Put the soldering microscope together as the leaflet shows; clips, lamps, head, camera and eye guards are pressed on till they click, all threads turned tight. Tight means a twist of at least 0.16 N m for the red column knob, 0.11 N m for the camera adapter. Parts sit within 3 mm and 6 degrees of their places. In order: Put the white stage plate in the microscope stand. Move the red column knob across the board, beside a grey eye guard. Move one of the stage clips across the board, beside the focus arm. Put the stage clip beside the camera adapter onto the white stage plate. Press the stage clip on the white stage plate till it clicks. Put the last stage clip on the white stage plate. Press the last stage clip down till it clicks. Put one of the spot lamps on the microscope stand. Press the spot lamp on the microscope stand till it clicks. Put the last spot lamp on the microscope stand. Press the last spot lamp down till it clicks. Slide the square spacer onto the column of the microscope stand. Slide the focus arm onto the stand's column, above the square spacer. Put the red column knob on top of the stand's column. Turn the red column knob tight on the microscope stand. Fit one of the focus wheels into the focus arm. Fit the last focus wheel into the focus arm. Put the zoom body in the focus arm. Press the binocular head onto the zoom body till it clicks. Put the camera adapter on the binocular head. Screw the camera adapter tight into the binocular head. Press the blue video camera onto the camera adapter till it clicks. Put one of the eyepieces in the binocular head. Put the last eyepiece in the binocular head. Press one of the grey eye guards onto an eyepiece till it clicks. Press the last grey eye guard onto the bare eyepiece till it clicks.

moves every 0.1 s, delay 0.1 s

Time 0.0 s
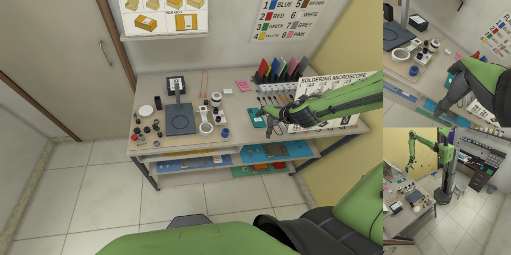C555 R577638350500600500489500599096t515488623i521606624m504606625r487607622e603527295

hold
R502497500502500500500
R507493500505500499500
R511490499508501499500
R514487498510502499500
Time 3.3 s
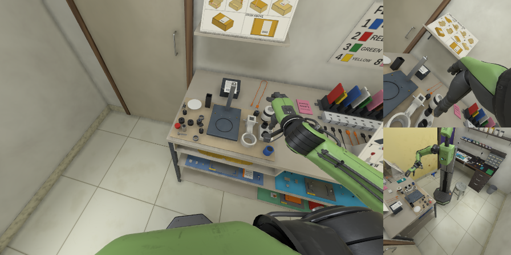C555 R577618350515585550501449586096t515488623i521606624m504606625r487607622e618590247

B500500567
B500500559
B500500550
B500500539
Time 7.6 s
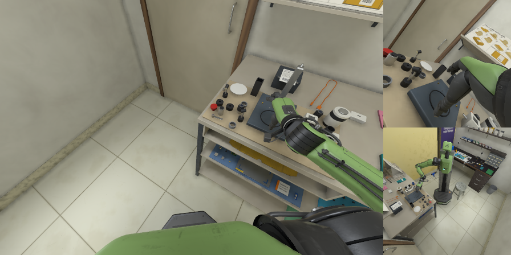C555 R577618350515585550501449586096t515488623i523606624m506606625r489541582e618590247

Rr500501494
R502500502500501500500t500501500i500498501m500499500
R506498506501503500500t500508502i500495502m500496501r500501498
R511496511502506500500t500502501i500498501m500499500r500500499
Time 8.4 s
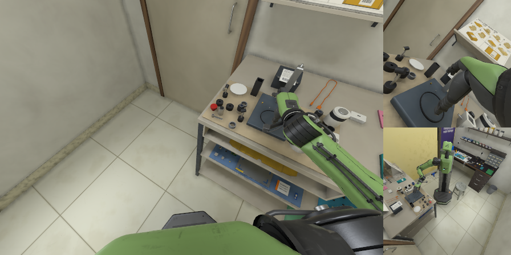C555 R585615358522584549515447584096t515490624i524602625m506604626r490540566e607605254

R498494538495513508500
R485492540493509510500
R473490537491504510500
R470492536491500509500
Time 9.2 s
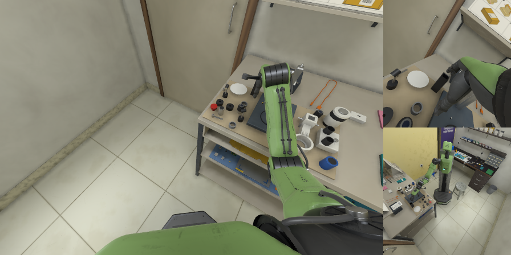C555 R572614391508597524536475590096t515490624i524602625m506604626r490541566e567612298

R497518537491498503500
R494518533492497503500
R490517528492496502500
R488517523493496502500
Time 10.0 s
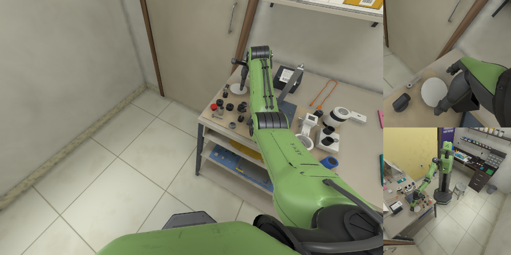C555 R563629412500600501527499596096t515490624i524602625m506604626r490541566e554592316

R498509501
hold
hold
R500507499
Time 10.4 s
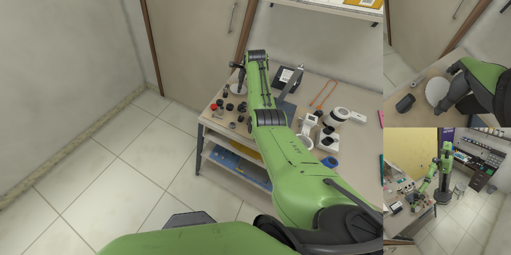C555 R562632413500600500527500596096t515490624i524602625m506604626r490541566e554592316

R499513498500499499500
R499515498
R500512499
R500509499
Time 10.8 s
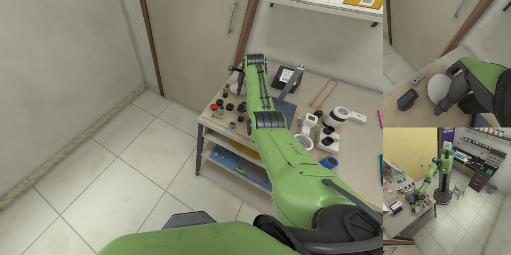C555 R562637412500600500526500597096t515490624i524602625m506604626r490541566e554594315

R500506500
R500503500500500500500
hold
hold
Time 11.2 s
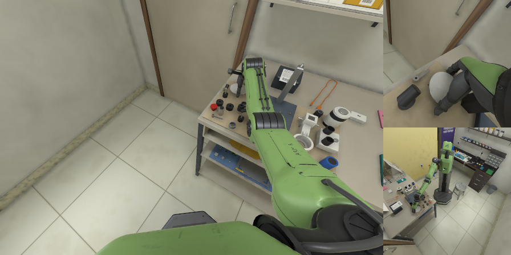C555 R562640412500600500526500597096t515490624i524602625m506604626r490541566e553594315

Rt500507501i500497500m500496500
Ri500497500
Ri500498500m500495500
Rt500499500i500505499m500495500
Ri500506498
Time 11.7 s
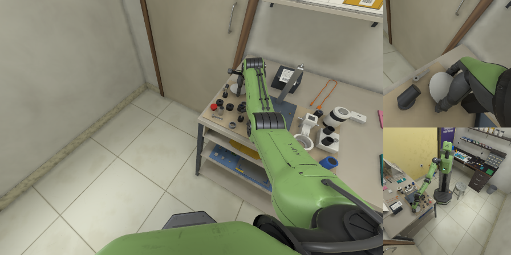C555 R562640412500600500526500597089t515495624i524597627m506600625r490541566e553594315

Rm501495500
Rm501495500
hold
Rt500504501i500503499m500499500r500500499
Rt500511502i500501500m499498500r500500497
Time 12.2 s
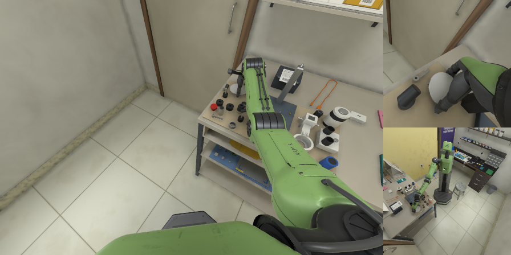C555 R562640412500600500526500597089t515493624i523599626m507595625r490541566e553594315

Rt500517503i500497501m499495500
Rt500515502m500493500r500500497
Rm500490500r500500497
Rt500511501
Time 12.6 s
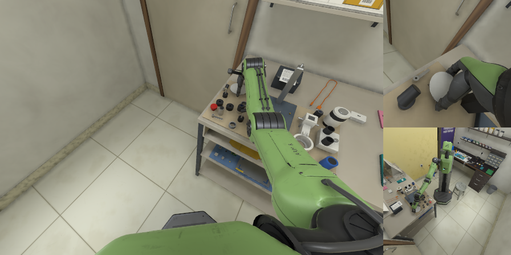C555 R562640412500600500526500597085t516498625i523599627m506597625r490541563e553594315

Rt499511501i500497501r500500497
Rr500500497
hold
R499497500r500501497
R499492500
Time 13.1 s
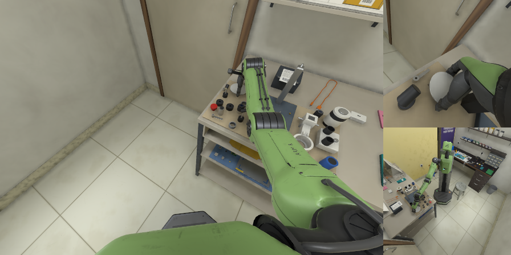C555 R562640412500600500526500597085t515497625i524598627m506596625r490541559e553594315

R500483500
R500475500500501500500r500501499
R500470496500503502500
R500469488499508504500
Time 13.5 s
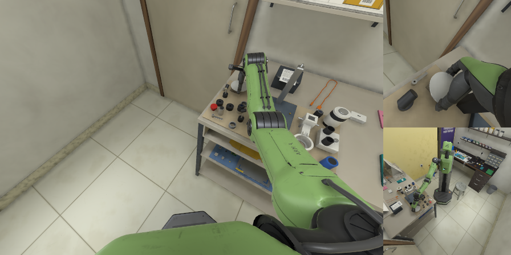C555 R562633412500600500526500596085t515497625i524598627m506596625r490542557e554593315

R500469480498512506500
R500470473498515507500
R502474468498516507500
R505480464498517506500
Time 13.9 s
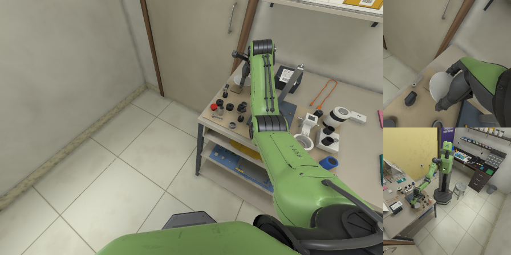C555 R562618403491600499544505590085t515497625i524598627m506596625r490542556e557598312

R514491462497517504500
R526505462497515500500
R534513463498514497500
R535514461498513496500
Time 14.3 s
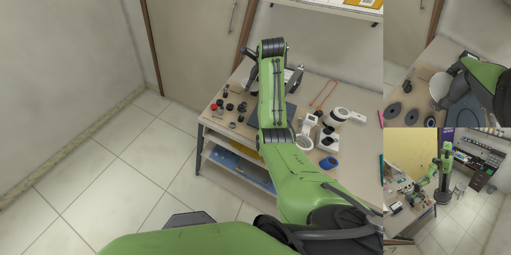C555 R568615389487599500562508578085t515497625i524598627m506596625r490542556e563604306

R533511459498513495500
R530509457499513494500
R527509457499511494500
R522511461499509494500
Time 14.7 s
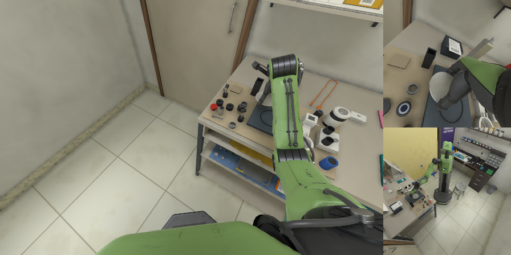C555 R584621369495600501578503563085t515497625i524598627m506596625r490542556e578613290

R515516472499506495500
R507523486499501498500
R502524496
R500520500500498500500
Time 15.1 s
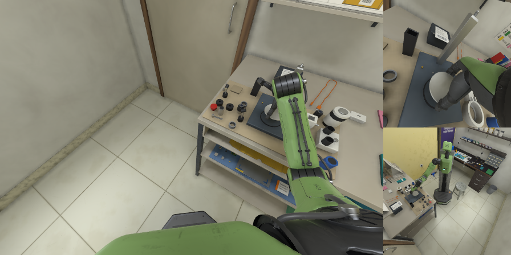C555 R589627359501600500582499558085t515497625i524598627m506596625r490542556e583615282

R500512500
hold
R499501500
hold
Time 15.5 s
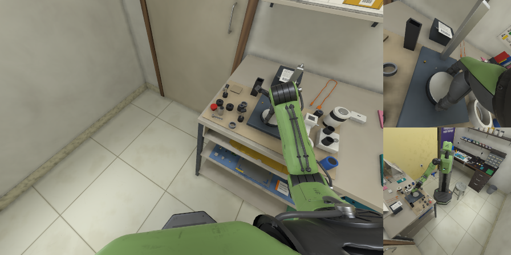C555 R589633359501600500581499559085t515497625i524598627m506596625r490542556e583617279

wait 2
R500500500
R500500501
R500501501i499497501m501490500r500501499
R500502500
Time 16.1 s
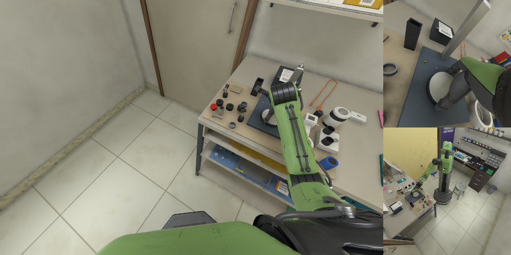C555 R589633359501600500581499559085t515497625i524598627m506596625r490542556e583617279

hold
hold
R500500500501500500500
hold
hold
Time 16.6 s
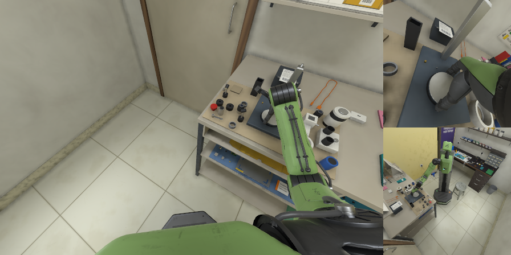C555 R589634359501600501581499559085t515497625i523597627m507596626r490543555e583618278

hold
hold
hold
R499499500
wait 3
Rt500506501i500499500m500496500
Rt499500500i500501500m500499500
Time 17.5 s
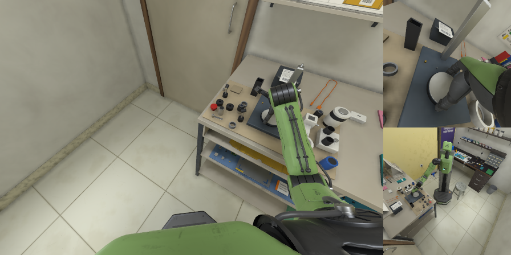C555 R589634359501600501581499559085t515496625i523597627m506596626r490543555e583618278

Rt500499500i500502500m500502500
Rt500498500m500503500
hold
Ri500502500m500503500r500499501
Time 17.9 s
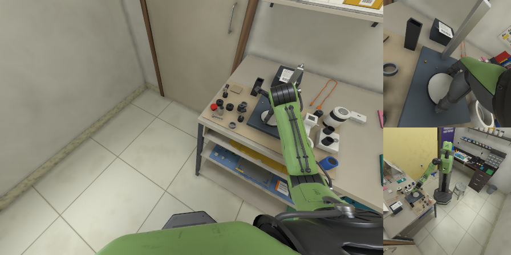C555 R589634359501600501581499559090t515493625i523599626m506598626r490543555e583618278

Rt500499500i500502500m500505500r500498505
Rt500498500r500497506
Ri500502500r500498508
hold
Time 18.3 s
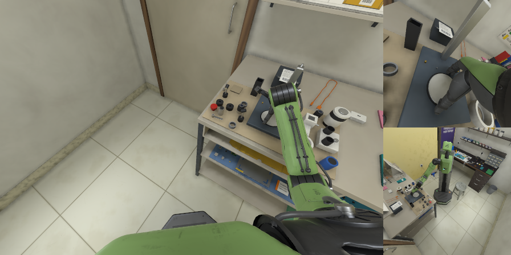C555 R589634359501600501581499559095t515492624i523601626m507603626r490540562e583618278

Rt500499500r500500504
Ri500501500
hold
R500500501t500505500i500495499m500496499r500500501
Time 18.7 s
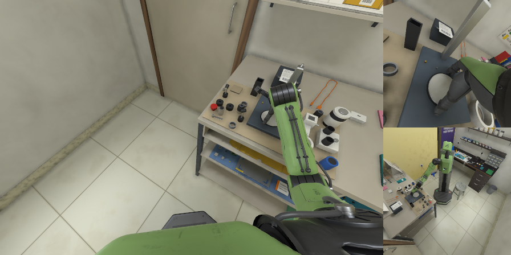C555 R589634359501600501581499559096t515491624i523601626m507603626r490540566e583618278

R500500502i500492500m500496500
Rt500505500i500497499m500495500
Rt500505500i501498500m500495500
Rm500495500
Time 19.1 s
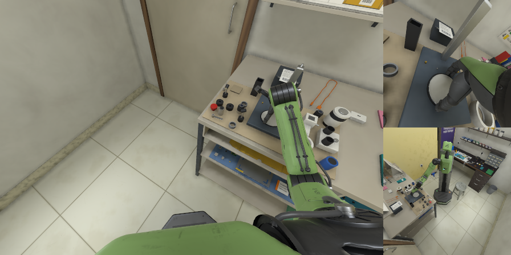C555 R589634360500600501581499559085t515497624i523595625m506598625r490540566e582618278

Rt500504500i500497500m500499500r500500499
Rt500508501i500495500m500497500r500500498
Rt500499500i500500499m500499500r500499500
Rt500498500i500502500r500500501
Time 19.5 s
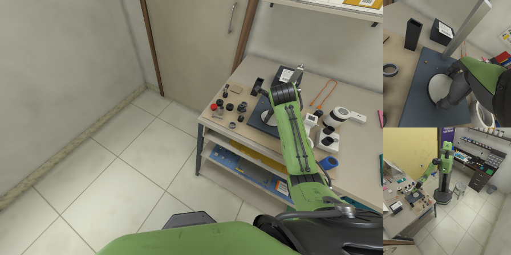C555 R589634360500600501581499559075t515503625i524591625m506594625r490540565e582618278

Rt500489499i500511500m500508500
Rt500490499i500507501m500509500
Ri500507500
hold
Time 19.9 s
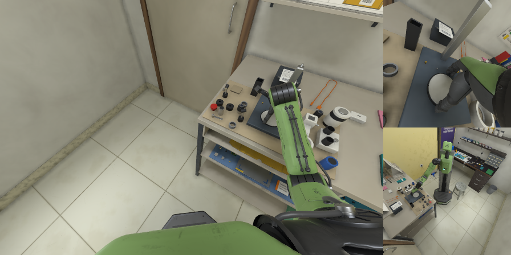C555 R589634360500600501581499559095t515492624i524601626m506602625r490540566e582618278

hold
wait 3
R497494502
R494489503499499501500
R492486503499498501500
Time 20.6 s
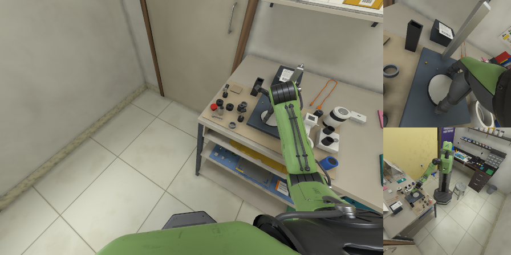C555 R588632360500600501580500560096t515491624i524603625m506603625r490540566e582617280

R491487503499497501500
R494492502
R497497501
hold
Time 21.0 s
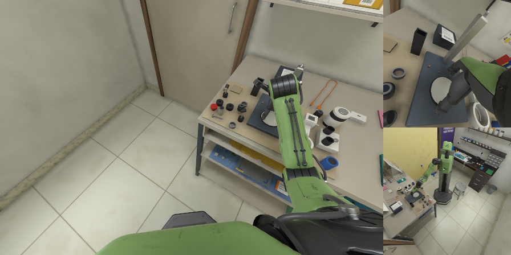C555 R586628361499600500579501562096t515491624i524603625m506603625r490540566e580616283

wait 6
Ri499500500m500499500
Rt500499500i497501500m499485499
Rt500498500i494502499m498458486
Rt500497500i493502499m499446462
Ri494503499m501460455
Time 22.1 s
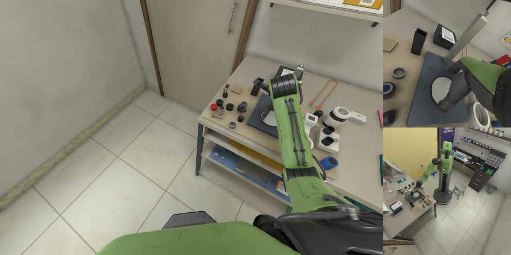C555 R586628361499600500579501562089t515490624i521603625m505585623r490540566e580616283

Rm501482468
hold
Rm500498493
hold
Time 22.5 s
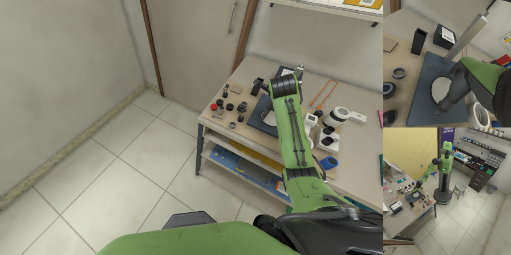C555 R586628361499600500579501562071t515488623i515604624m506544579r490540566e580616283

hold
hold
hold
hold
R493498502499497500500t500510501i500494501
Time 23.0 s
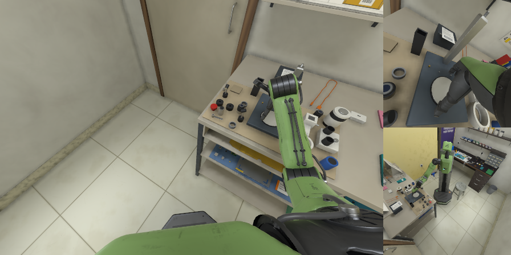C555 R586628361499600500579501562071t515488623i515604624m506543575r490540566e580616283

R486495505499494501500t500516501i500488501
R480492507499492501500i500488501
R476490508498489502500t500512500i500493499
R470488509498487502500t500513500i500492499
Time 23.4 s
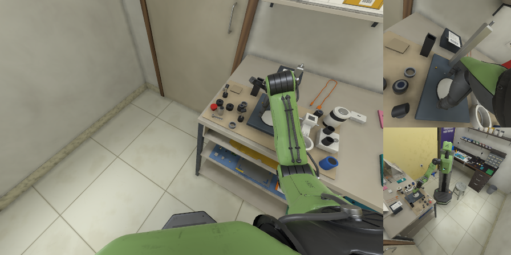C555 R579626363498600498572503569049t515503624i515591626m506543575r490540566e577617285

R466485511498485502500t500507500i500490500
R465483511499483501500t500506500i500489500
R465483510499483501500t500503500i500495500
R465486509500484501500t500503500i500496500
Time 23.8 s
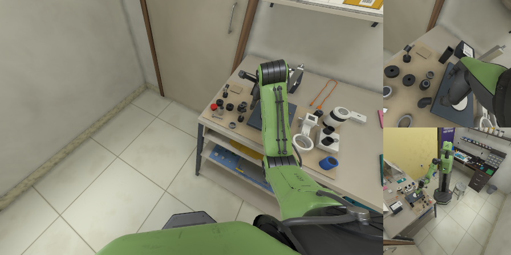C555 R563618368497600494552507585033t515513624i515580625m506543575r490540566e564615294

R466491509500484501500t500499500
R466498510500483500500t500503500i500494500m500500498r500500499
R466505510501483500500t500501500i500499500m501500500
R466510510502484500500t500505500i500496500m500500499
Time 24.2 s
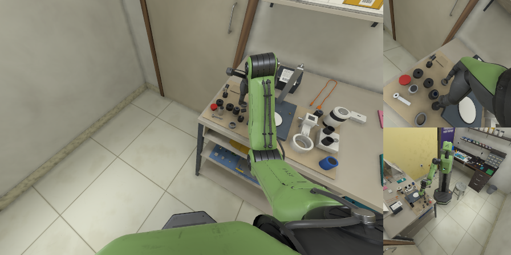C555 R550616371498600494531507595030t515515624i515576626m506543574r490540566e556615298

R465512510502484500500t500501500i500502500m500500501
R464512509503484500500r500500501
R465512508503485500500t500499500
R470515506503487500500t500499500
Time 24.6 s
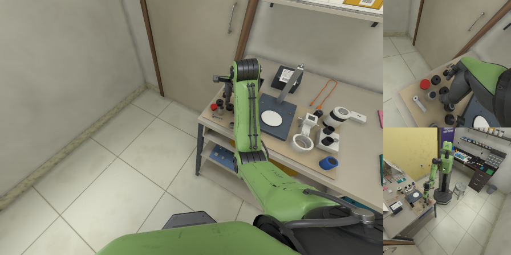C555 R534622376500600497505503600029t515517624i515577626m506543574r490540566e543618296

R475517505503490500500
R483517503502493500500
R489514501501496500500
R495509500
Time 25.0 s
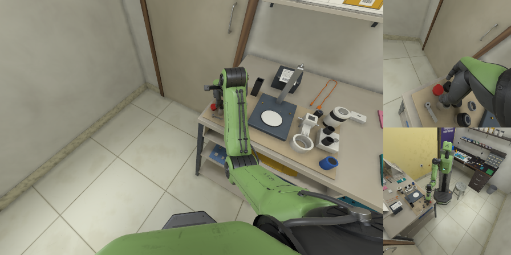C555 R527628377500600500494500600029t515516624i515578626m506543574r490540566e539620294

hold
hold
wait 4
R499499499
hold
